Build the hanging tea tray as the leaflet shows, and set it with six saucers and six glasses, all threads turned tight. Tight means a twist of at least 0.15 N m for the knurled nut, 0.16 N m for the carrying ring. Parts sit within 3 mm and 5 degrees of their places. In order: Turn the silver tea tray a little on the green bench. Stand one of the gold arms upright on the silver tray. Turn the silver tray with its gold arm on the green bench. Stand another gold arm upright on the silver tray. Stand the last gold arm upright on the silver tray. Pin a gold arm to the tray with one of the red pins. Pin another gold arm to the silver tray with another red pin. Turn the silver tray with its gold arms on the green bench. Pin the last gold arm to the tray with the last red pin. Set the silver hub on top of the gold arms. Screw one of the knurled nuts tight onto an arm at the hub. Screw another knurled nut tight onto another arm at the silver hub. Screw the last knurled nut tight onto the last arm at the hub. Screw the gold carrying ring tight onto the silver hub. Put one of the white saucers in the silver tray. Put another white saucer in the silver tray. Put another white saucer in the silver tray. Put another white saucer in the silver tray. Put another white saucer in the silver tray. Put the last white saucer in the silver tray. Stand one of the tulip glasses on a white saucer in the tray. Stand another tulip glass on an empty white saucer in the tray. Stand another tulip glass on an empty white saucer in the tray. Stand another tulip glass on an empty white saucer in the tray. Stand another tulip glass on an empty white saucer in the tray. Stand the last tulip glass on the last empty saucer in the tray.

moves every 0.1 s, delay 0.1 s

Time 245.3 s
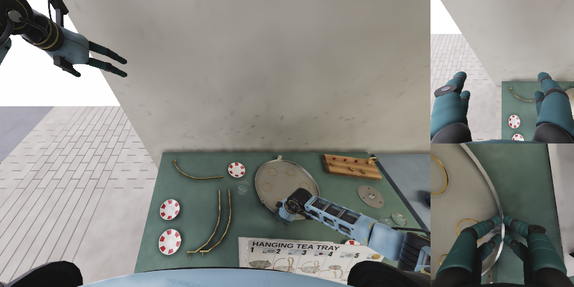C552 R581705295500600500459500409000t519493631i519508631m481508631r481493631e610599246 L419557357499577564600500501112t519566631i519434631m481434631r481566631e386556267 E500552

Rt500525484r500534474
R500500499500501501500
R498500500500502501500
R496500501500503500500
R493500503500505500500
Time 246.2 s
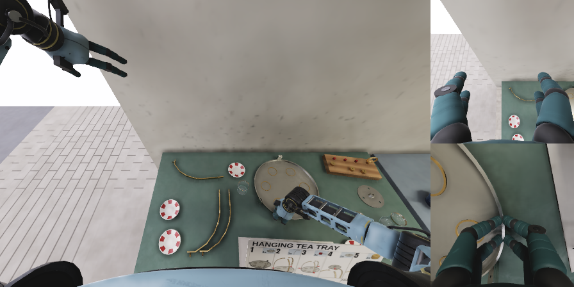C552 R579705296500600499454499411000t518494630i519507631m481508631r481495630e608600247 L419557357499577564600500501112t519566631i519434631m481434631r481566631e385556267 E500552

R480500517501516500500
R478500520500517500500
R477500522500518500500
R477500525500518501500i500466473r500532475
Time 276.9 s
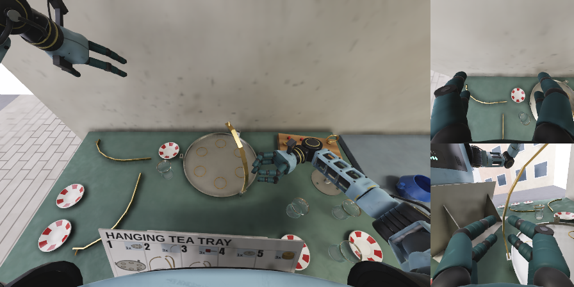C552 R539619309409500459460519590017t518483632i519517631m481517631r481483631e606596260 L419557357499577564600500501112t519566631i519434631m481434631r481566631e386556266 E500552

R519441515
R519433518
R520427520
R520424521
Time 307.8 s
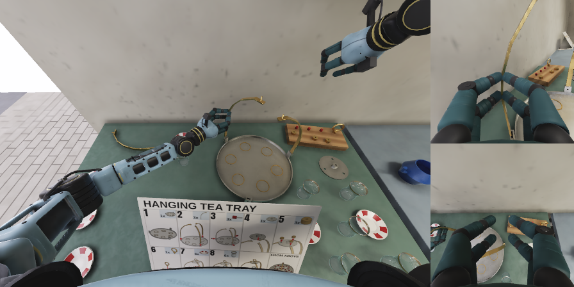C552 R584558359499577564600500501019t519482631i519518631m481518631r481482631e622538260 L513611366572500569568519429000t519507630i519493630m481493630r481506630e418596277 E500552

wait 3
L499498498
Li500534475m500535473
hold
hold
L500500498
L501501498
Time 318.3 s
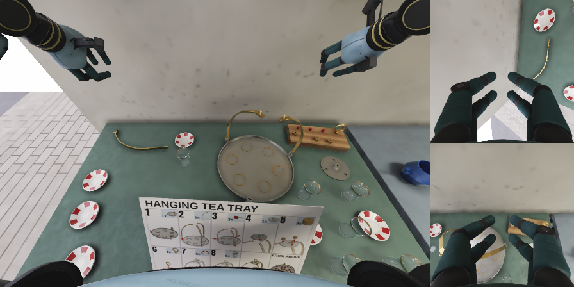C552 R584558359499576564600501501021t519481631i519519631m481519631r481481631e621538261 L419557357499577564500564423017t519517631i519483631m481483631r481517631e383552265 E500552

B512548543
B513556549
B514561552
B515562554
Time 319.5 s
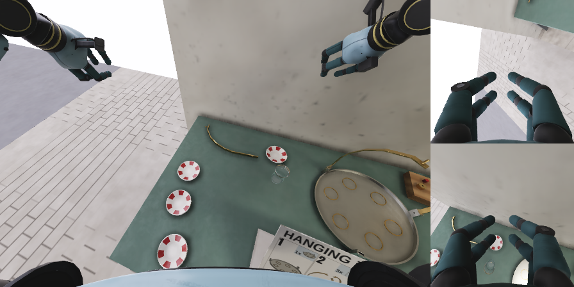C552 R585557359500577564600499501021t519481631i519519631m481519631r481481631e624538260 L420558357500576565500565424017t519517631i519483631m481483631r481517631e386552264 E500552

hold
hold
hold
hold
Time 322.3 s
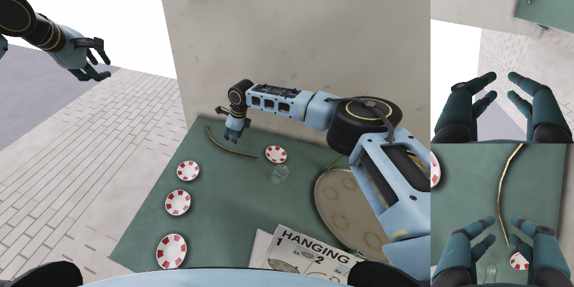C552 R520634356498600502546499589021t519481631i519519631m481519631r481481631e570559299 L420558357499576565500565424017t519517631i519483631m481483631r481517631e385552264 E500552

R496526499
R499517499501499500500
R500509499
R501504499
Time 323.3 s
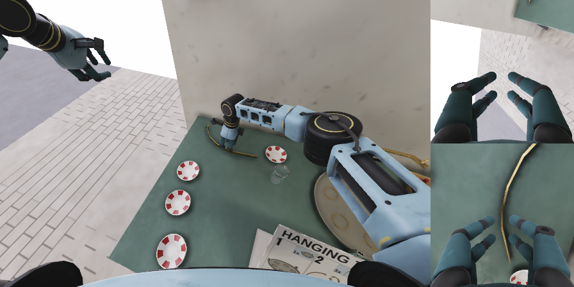C552 R517646356500600500542500591021t519481631i519519631m481519631r481481631e562566298 L420558357499576565500565424017t519517631i519483631m481483631r481517631e384552264 E500552

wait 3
R502499499
hold
hold
R501502498
R501505498
R501509498
R501513498
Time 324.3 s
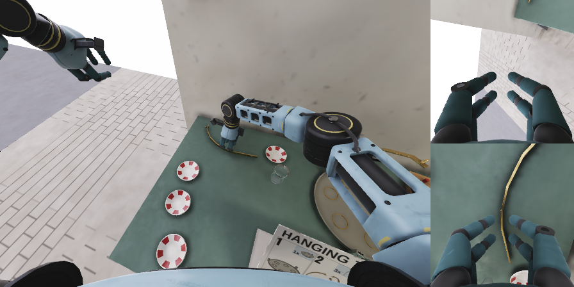C552 R518647356500600500542500591021t519481631i519519631m481519631r481481631e562566298 L420558357499576565500565424017t519517631i519483631m481483631r481517631e384552264 E500552

R501516499
R501517499500500499500
R501516498
R501514498
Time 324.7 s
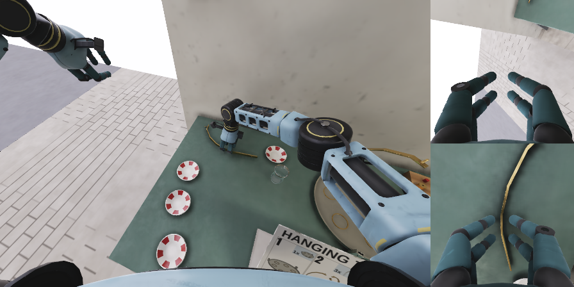C552 R518652356500600500542500591021t519481631i519519631m481519631r481481631e560569297 L420558357499576565500565424017t519517631i519483631m481483631r481517631e384552264 E500552

R501510498500500500500
R501507498
R501503499
hold
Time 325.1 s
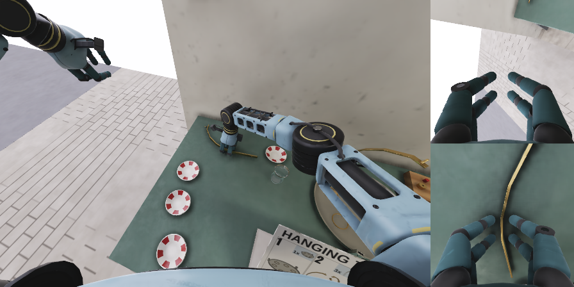C552 R518655356500600499542500591021t519481631i519519631m481519631r481481631e557572297 L420558357499576565500565424017t519517631i519483631m481483631r481517631e384552264 E500552

hold
hold
Rt500505500i500494500m500494500r500505500
hold
Rt500505500i500494500r500505500
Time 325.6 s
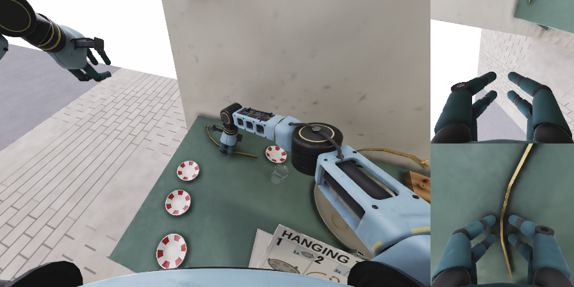C552 R518656356500600500542500591017t519483631i519517631m481517631r481482631e557572296 L420558357499576565500565424017t519517631i519483631m481483631r481517631e384552264 E500552

Rt500505500i500494500m500494500r500505500
Rt500505500i500494500m500494500r500505500
Rt500505500i500494500m500494500r500505500
Rt500505500i500494500m500494500r500505500
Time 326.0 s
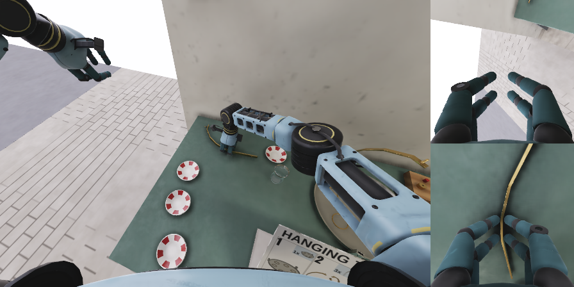C552 R518656356500600500542500591004t519489631i519510631m481510631r481488631e557572296 L420558357499576565500565424017t519517631i519483631m481483631r481517631e384552264 E500552

Rt500503500i500495500m500495500r500505500
Rt500500499i500499500m500499500r500503500
Rt500510495i500484492m500484492r500515493
Rt500520489i500471481m500471481r500528482
Rt500527484i500462470m500462470r500537472
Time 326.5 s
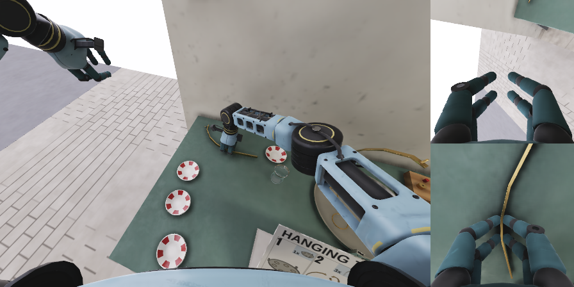C552 R518656356500600500542500591000t519491631i519507632m481507632r481491632e557572297 L420558357499576565500565424017t519517631i519483631m481483631r481517631e384552264 E500552

Rt500525484
Rr500535473
Rm500464472
Rt500524485
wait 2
R501496498
R500492498
R500484499
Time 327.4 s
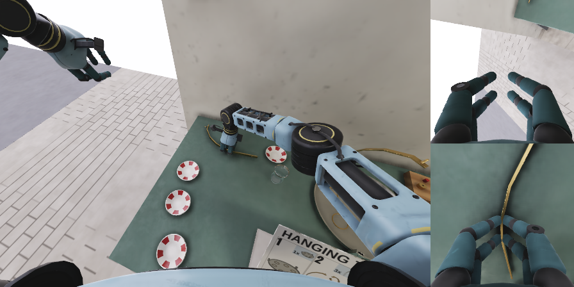C552 R518656356500600500542500591000t518493630i519506631m481506631r481493631e557572296 L420558357499576565500565424017t519517631i519483631m481483631r481517631e384552264 E500552

R500477499e508485503
R500470499e510481504
R500466498500500501500e512479505
R501463498
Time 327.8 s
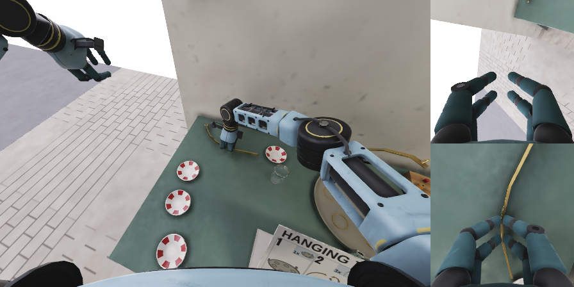C552 R517650356500600500542500591000t518493630i519506631m481506631r481493630e560568298 L420558357499576565500565424017t519517631i519483631m481483631r481517631e384552264 E500552

R501462498
R501460499
R500458499
R501452499
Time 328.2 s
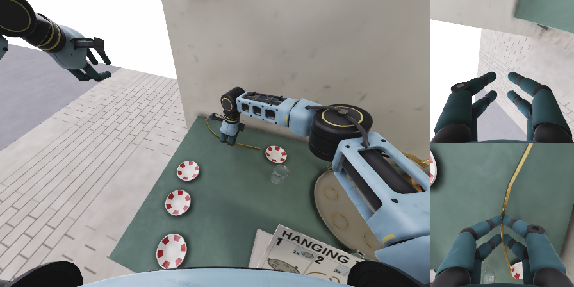C552 R517638356500600500542500591000t518493630i519506631m481506631r481493630e565561299 L420558357499576565500565424017t519517631i519483631m481483631r481517631e384552264 E500552

R501446498
R501435499e506469500
R501427499e504466499
R501420499e500462498
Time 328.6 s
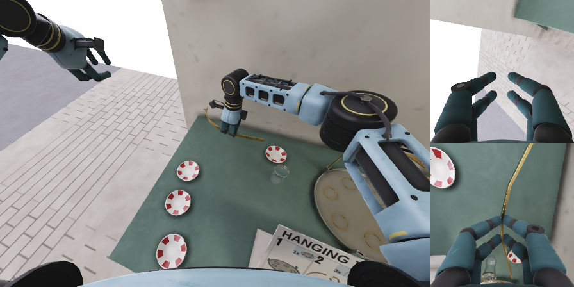C552 R517622356500600500542500591000t518493630i519506631m481506631r481493630e568554299 L420558357499576565500565424017t519517631i519483631m481483631r481517631e384552264 E500552

R501418498e497464497
R501415498e492463496
R501416499e486465495
R500422498t500523486m500463471e483468494
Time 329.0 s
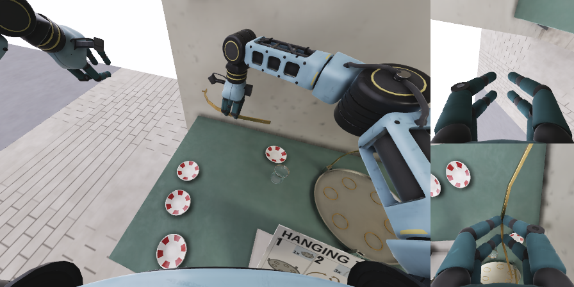C552 R517596356500600500542500591000t518493630i519506631m481506631r481493630e569541298 L420558357499576565500565424017t519517631i519483631m481483631r481517631e384552264 E500552

R500431498e481473493
R500446498e481479494
R501462498
R501478499
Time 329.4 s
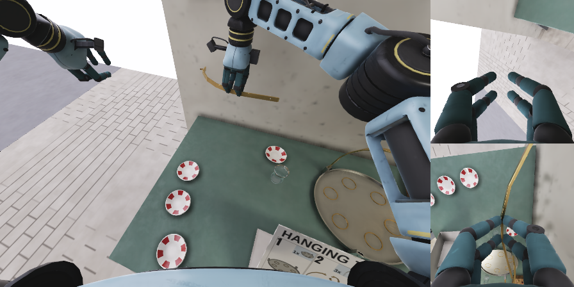C552 R517575356499600500542500591000t518493630i519506631m481506631r481493630e564532296 L420558357499576565500565424017t519517631i519483631m481483631r481517631e384552264 E500552

R501489498
hold
hold
hold
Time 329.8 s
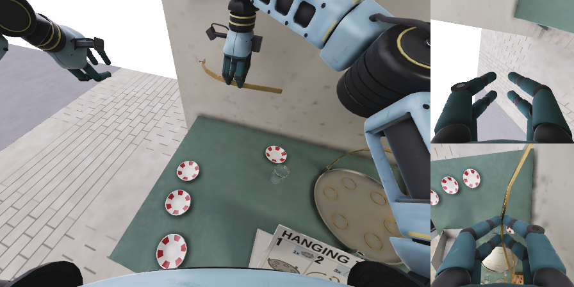C552 R517567356500600499542501591000t518493630i519506631m481506631r481493630e562529296 L420558357499576565500565424017t519517631i519483631m481483631r481517631e384552264 E500552

hold
B498496498
B494489495
B489481492
B485474488
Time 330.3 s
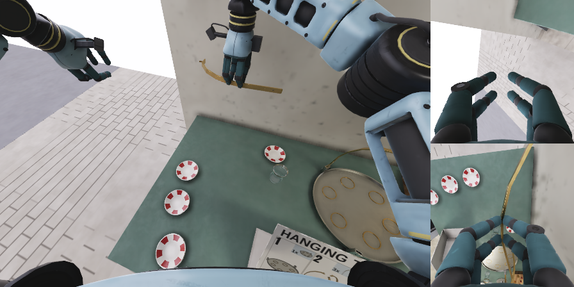C552 R517567356500600499542501591000t518493630i519506631m481506631r481493630e563529295 L420559357500576564500564424017t519517631i519483631m481483631r481517631e386552263 E500552

B481467484
R503499497 B477460481
B474454479
B471450476
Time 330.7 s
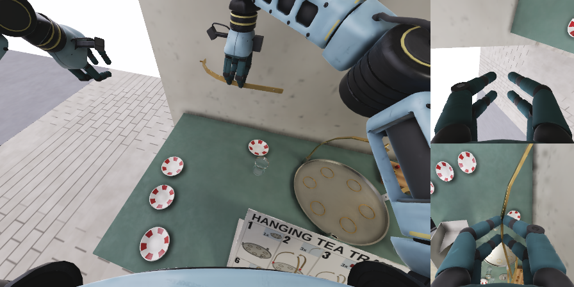C552 R517567356500600499542501591000t518493630i519506631m481506631r481493630e563529295 L420558357500576565500565424017t519517631i519483631m481483631r481517631e385552264 E500552

B468446474
B466442472
B464439471
B464438471
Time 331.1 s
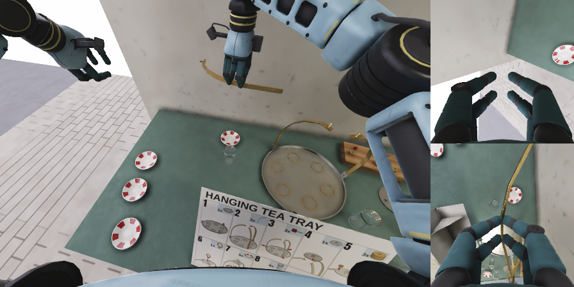C552 R517567356500600499542501591000t518493630i519506631m481506631r481493630e563529295 L420558357499576565500565424017t519517631i519483631m481483631r481517631e385552264 E500552

B463438471
B464439471
B465440471
Rt500522487i500463470m500463470 B467443472
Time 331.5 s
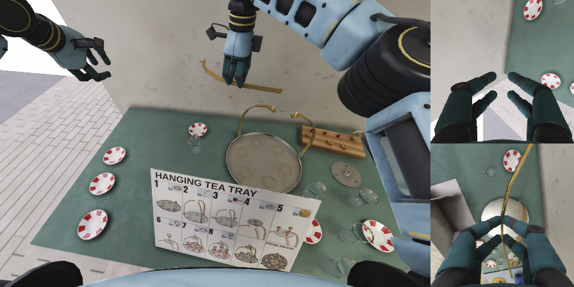C552 R517567356500600499542501591000t518493630i519506631m481506631r481493630e561529296 L419558357499576565500565424017t519517631i519483631m481483631r481517631e384552264 E500552

B468446474
B471450477
B474455480
B478462482
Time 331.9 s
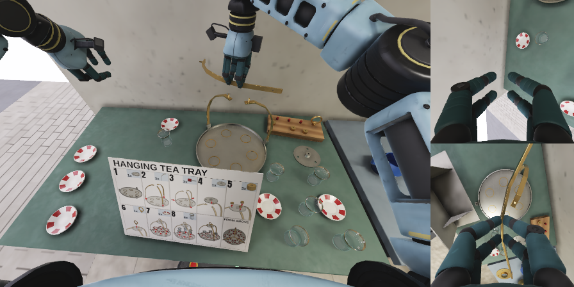C552 R517567356500600499542501591000t518493630i519506631m481506631r481493630e561529296 L419558357499576565500565424017t519517631i519483631m481483631r481517631e384552264 E500552

B482469485
B486476488
B491483492
B495491496
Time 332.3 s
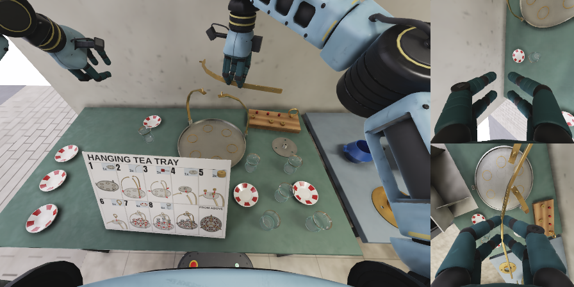C552 R517567356499600500542501591000t518493630i519506631m481506631r481493630e561529296 L419558357499576565500565424017t519517631i519483631m481483631r481517631e384552265 E500552

hold
hold
hold
hold
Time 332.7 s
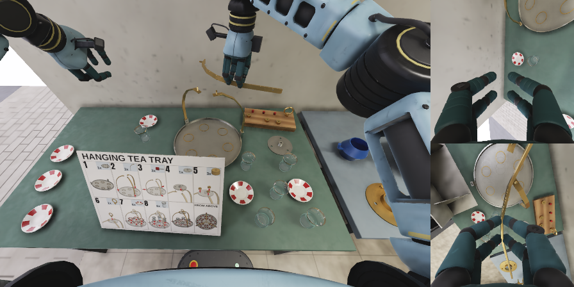C552 R517567356500600499542501591000t518493630i519506631m481506631r481493630e561529296 L420558357499576565500565424017t519517631i519483631m481483631r481517631e384552264 E500552

hold
hold
hold
hold
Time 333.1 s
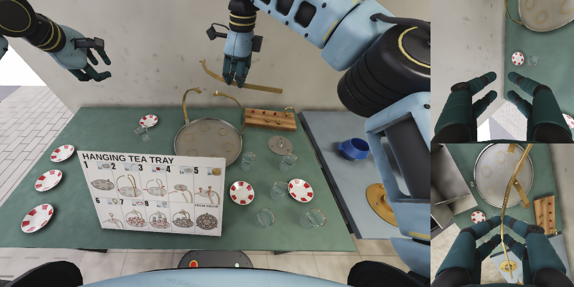C552 R517567356500600500542501591000t518493630i519506631m481506631r481493630e562529296 L420558357499576565500565424017t519517631i519483631m481483631r481517631e384552264 E500552

R499501497502500501500
R498503495505501502500
R495507491510502505500
R491511487514502507500
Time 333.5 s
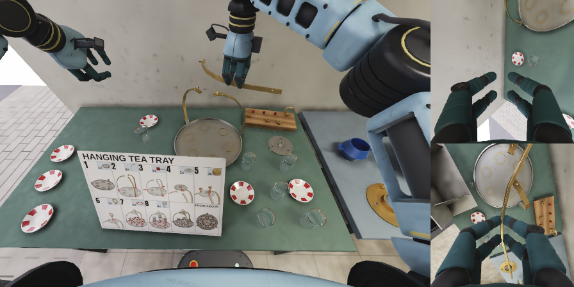C552 R517568356499600501542499591000t518493630i519506631m481506631r481493630e564529296 L420558357499576565500565424017t519517631i519483631m481483631r481517631e385552264 E500552

R485517482519502512500
R480523478523501517500
R475528473526499523500
R472532470526497529500
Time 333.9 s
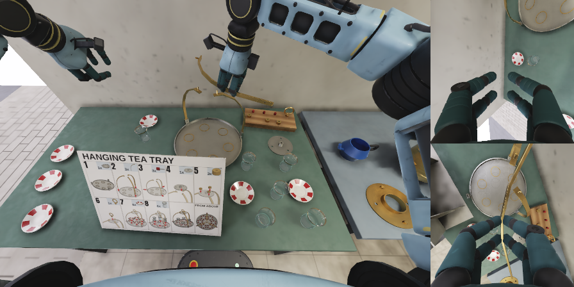C552 R513572353492598517544488589000t518493630i519506631m481506631r481493630e578531294 L420558357499576565500565424017t519517631i519483631m481483631r481517631e384552264 E500552

R470534468524494534500e555532483
R470535468520492538500e549539482
R470534468515489541500
R471533469511488543500
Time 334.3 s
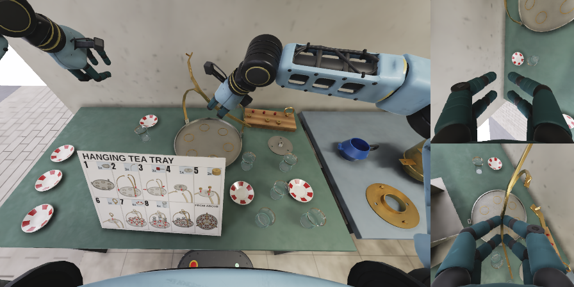C552 R502584344458579545548477585000t518493630i519506631m481506631r481493630e596540290 L420558357500576565500565424017t519517631i519483631m481483631r481517631e384552264 E500552

R472532471506487545500t501522488i500463469m500463469
R474531473502487545500
R477531475499487544500
R479531478497488542500
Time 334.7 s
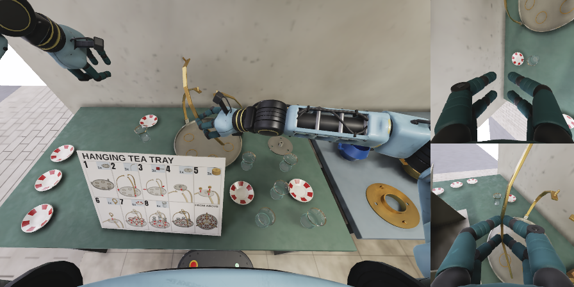C552 R491594335422546542544493590000t519493630i519506631m481506631r481493630e605559284 L420558357499576565500565424017t519517631i519483631m481483631r481517631e384552264 E500552

R483532482496490536500
R486532486496493530500
R491531490497495520500
R495528493498497512500
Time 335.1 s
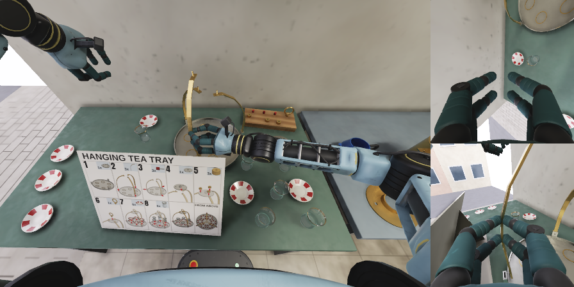C552 R484603329405510530531513594000t519493630i519506631m481506631r481493630e603577280 L420558357499576565500565424017t519517631i519483631m481483631r481517631e384552264 E500552

R498522496499499506500
R500515498
R501508499
R501503499
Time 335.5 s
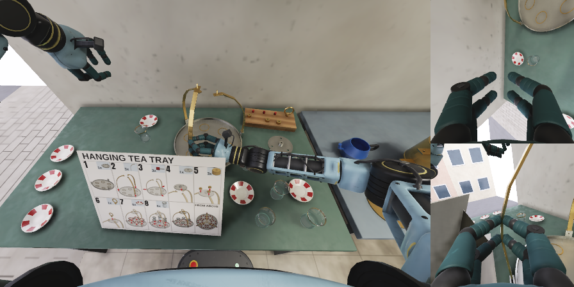C552 R483611328404500528527518594000t519493630i519506631m481506631r481493630e600582280 L420558357499576565500565424017t519517631i519483631m481483631r481517631e384552264 E500552

hold
hold
hold
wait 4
R500501498500502500500
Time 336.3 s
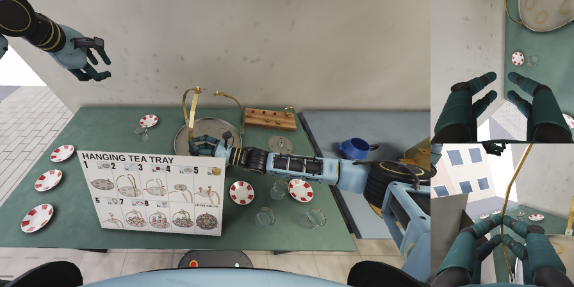C552 R483612328404500528528519594000t519493630i519506631m481506631r481493630e599583280 L420558357499576565500565424017t519517631i519483631m481483631r481517631e384552264 E500552

R500503498500503500500
R499504498500505500500
R500504498501505499500
R500503498
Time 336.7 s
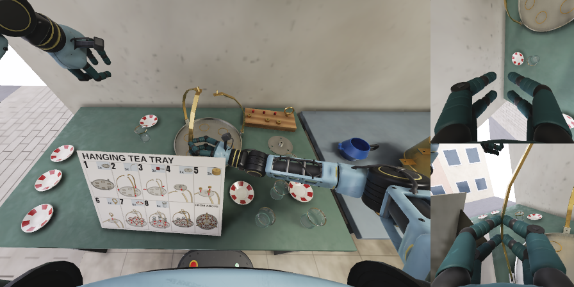C552 R483613328405501531531519593000t519493630i519506631m481506631r481493630e599585278 L420558357499576565500565424017t519517631i519483631m481483631r481517631e384552264 E500552

hold
R501500499500501500500t500521489
hold
hold
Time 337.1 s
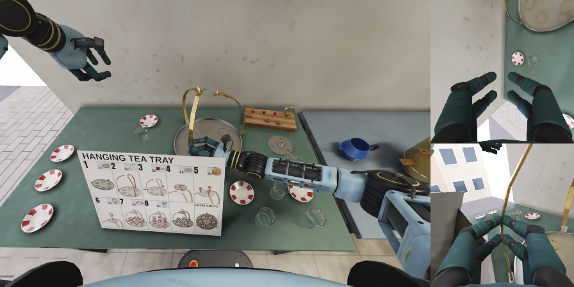C552 R483613328406501534533518592000t519493630i519506631m481506631r481493630e599588276 L420558357499576565500565424017t519517631i519483631m481483631r481517631e384552264 E500552

hold
R500500498
R500503498
R500505499
R501506499
